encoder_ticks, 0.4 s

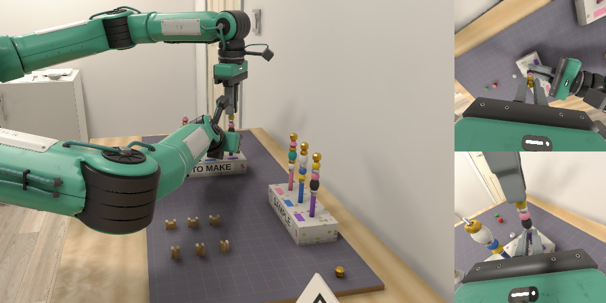R joints 78 18 -91 86 -131 22 -146, 712 140 84, 50 76 -41, 83 -55 -1, 8. L joints 102 24 -96 69 -79 93 -169, 715 143 181, 0 0 -100, -57 -82 0, 15. Torso joints 549. Base. Camera 497 -869 450, 19 92 -35, 98 -20 0
2940,2252,1011,3022,553,2294,388,8,3214,2316,957,2836,1147,3107,120,15,549,0,0,2048

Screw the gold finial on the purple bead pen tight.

2938,2252,1013,3022,550,2294,389,0,3220,2313,946,2831,1157,3102,466,30,549,0,0,2048
